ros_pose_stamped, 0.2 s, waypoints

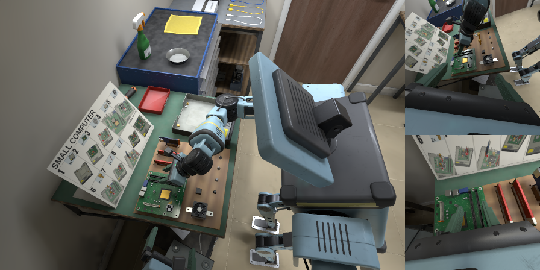R 595 60 86, 67 2 -74, 2 -100 -1, 42. L 471 316 247, 14 -80 -58, -87 18 -46, 110. Base. Camera 374 424 911, 11 -57 -81, -98 -20 0
right_pose: {position: {x: 0.5950, y: 0.0602, z: 0.0858}, orientation: {x: -0.932, y: -0.008, z: -0.361, w: 0.007}}
right_gripper: {position: 0.0422}
left_pose: {position: {x: 0.4715, y: 0.3163, z: 0.2466}, orientation: {x: 0.482, y: -0.748, z: 0.421, w: 0.175}}
left_gripper: {position: 0.1100}
base: {forward: 0.0000, left: 0.0000, turn_left: 0.000}

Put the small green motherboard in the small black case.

right_pose: {position: {x: 0.5992, y: 0.0558, z: 0.0566}, orientation: {x: -0.932, y: -0.008, z: -0.361, w: 0.007}}
right_gripper: {position: 0.0392}
left_pose: {position: {x: 0.4717, y: 0.3161, z: 0.2474}, orientation: {x: 0.482, y: -0.748, z: 0.421, w: 0.175}}
base: {forward: 0.0002, left: -0.0005, turn_left: -0.001}
